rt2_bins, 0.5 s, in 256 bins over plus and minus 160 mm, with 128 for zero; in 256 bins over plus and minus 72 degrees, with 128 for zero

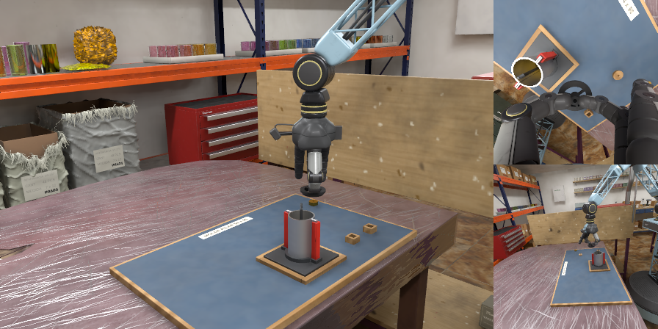R 731 108 163, 0 0 -100, 59 -81 0, 10, tips 0 -19 157, 30 108 171, 0 15 159, -30 96 175. Base. Camera 200 962 523, 63 -72 -29, -76 -65 -3

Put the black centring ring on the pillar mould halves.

0 108 194 145 128 128 143 255 128 128 128 128 128 128 128 128 128 128 128 128 128 128 128
